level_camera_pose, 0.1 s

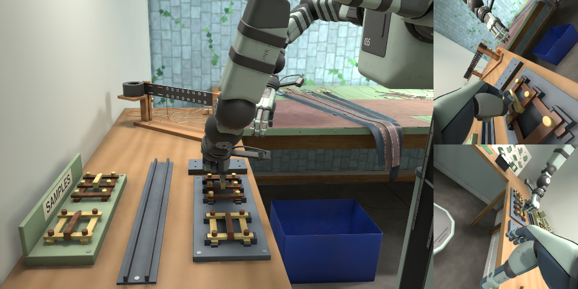R 144 331 1063, 1 100 0, -38 1 -92, 81, tips 13 -10 103, 18 89 104, 3 90 105, -11 90 102. L -1 366 783, -11 98 14, 9 15 -98, 0, tips 29 -55 86, 17 -35 53, 4 -34 54, -8 -32 49. Base. Camera 399, 0 34 94, 100 -1 0
R536583516501600500462501408081t500500500i500500500m500500500r500500500 L500591446489598514509515402000t500500500i500500500m500500500r500500500 B500500500

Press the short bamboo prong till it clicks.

L500592446489598516505516401000i500500501
